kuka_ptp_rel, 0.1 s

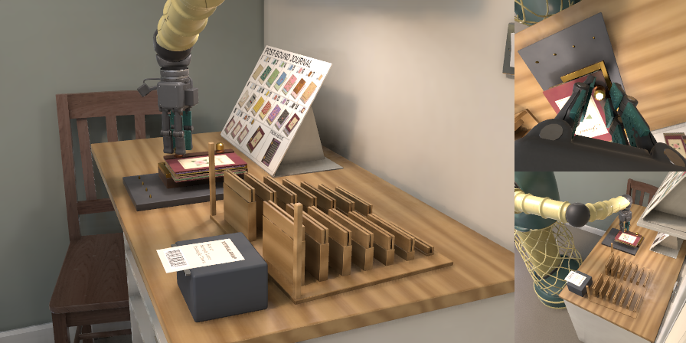R joints 95 -8 68 91 95 67 -56, 558 331 96, 0 0 -100, 45 89 0, 28. Torso joints 737. Base. Camera 505 -993 463, 17 93 -31, 98 -18 0

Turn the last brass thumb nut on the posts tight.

PTP_REL {A1 -0.21, A2 0.07, A3 0.18, A4 -0.02, A5 -0.23, A6 0.20, A7 -10.91}
